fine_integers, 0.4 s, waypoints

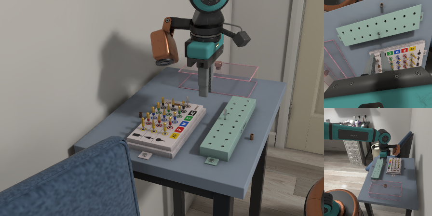R 440 422 86, 0 0 -100, -32 95 0, 17. Camera -24 1024 442, 63 -62 -47, -72 -69 -5
43976,42185,8575,-5109,30988,15,1680

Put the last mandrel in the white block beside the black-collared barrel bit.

38849,41842,6625,-5128,30998,59,1680
